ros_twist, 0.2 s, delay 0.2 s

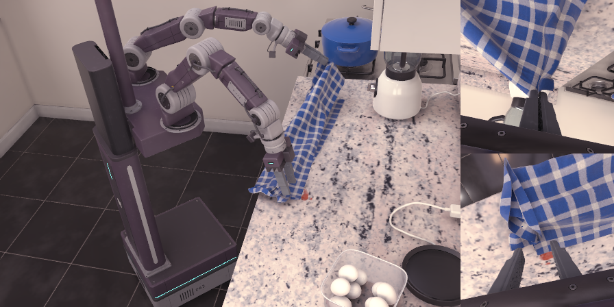R 202 -655 49, 15 -19 -97, 80 60 0, 44. L 602 -304 187, 62 -56 -55, 67 74 0, 2. Camera -449 -1647 1139, 33 71 -62, 87 -49 -10

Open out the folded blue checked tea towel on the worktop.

right_twist: {linear: {x: -0.001, y: 0.001, z: 0.001}, angular: {x: 0.00, y: 0.00, z: 0.00}}
right_gripper: {position: 0.044}
left_twist: {linear: {x: -0.001, y: -0.004, z: 0.000}, angular: {x: -0.01, y: -0.02, z: 0.00}}
left_gripper: {position: 0.005}
